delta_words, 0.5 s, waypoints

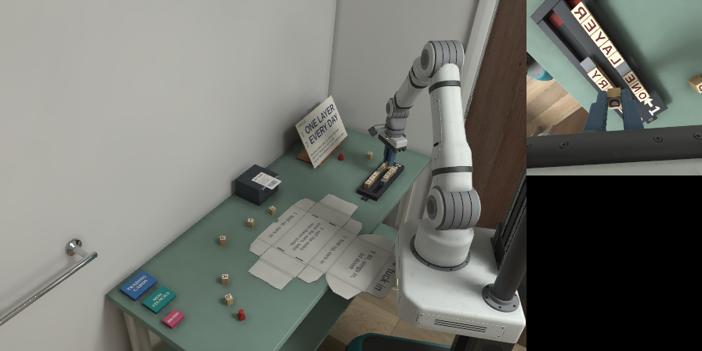R 474 1040 1516, 0 100 0, -37 0 93, 17. Base. Camera 1123, 0 59 81, 100 -1 0

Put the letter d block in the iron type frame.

R left 33 down 12 near 66 tipnear 1 ccw 32 close 17 B500500500
